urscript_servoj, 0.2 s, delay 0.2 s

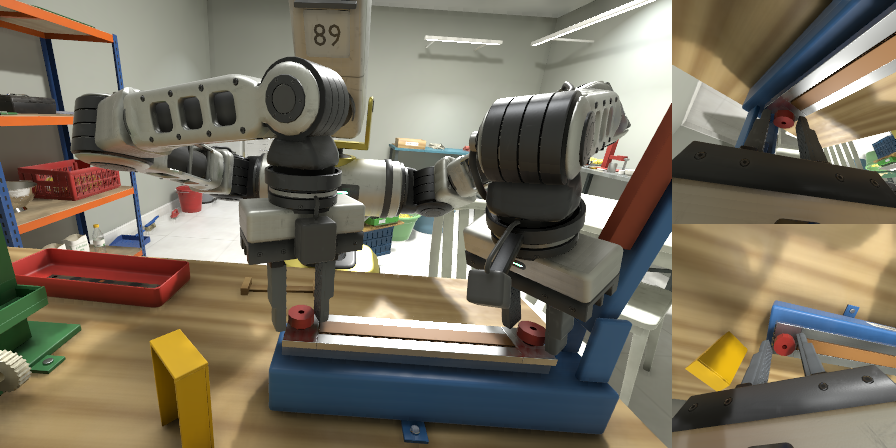R joints 110 13 -89 79 -71 98 -138, 451 -10 97, 0 1 -100, -44 90 1, 36. L joints 127 27 -123 81 -62 108 -16, 451 234 100, -22 36 -91, -85 -53 0, 36. Torso joints 220. Base. Camera 742 23 295, -95 -1 -32, -3 100 7
servoj([1.9248, 0.2215, -1.5583, 1.3776, -1.2423, 1.7122, -2.4145]) # right
rq_move(172) # right
servoj([2.2207, 0.4679, -2.1415, 1.4152, -1.0857, 1.8769, -0.2844]) # left
rq_move(172) # left
set_torso([0.220])
set_base([0.000, 0.000, 0.0000])

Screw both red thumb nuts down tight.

servoj([1.9536, 0.2105, -1.5991, 1.3633, -1.2073, 1.6961, -2.0112]) # right
rq_move(255) # right
servoj([2.2658, 0.5143, -2.1143, 1.5820, -1.2129, 1.8050, -0.5824]) # left
rq_move(255) # left
set_torso([0.219])
